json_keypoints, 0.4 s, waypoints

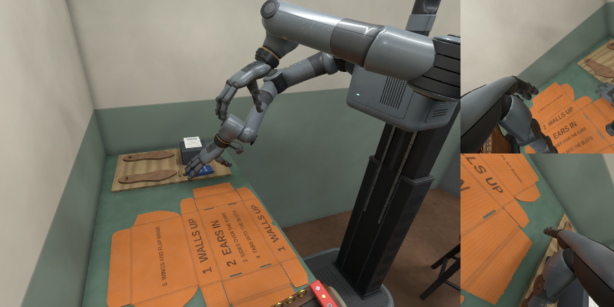R 617 -246 933, -18 -26 -95, 98 -5 -17, 96, tips 15 -30 113, 33 140 100, 6 153 101, -22 141 101. L 591 -31 1262, 0 0 -100, -100 0 0, 96, tips 17 13 122, 29 -106 123, 6 -107 125, -18 -107 121. Base. Camera 847 588 1495, -30 -82 -48, -94 34 2
{"right": {"points": [638.7, -214.4, 1046.7, 560.1, -243.0, 942.9, 674.3, -248.7, 922.9], "thumb": [15.0, -30.4, 113.0], "index": [33.0, 140.0, 100.1], "middle": [5.6, 152.7, 101.3], "ring": [-21.5, 141.3, 100.5]}, "left": {"points": [591.4, -31.2, 1381.6, 533.4, -31.2, 1261.7, 649.4, -31.1, 1261.6], "thumb": [16.9, 12.6, 122.0], "index": [29.1, -106.0, 123.5], "middle": [5.6, -106.9, 124.6], "ring": [-18.0, -107.0, 121.0]}, "base": [0.0, 0.0, 0.000]}

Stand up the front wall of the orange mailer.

{"right": {"points": [640.4, -194.7, 1045.1, 561.4, -228.0, 943.1, 675.3, -230.2, 921.4], "thumb": [14.8, -30.4, 113.7], "index": [33.2, 139.5, 100.5], "middle": [5.6, 152.9, 101.1], "ring": [-21.8, 141.4, 100.4]}, "left": {"points": [591.1, -31.7, 1381.8, 533.1, -31.7, 1261.8, 649.1, -31.7, 1261.8]}}
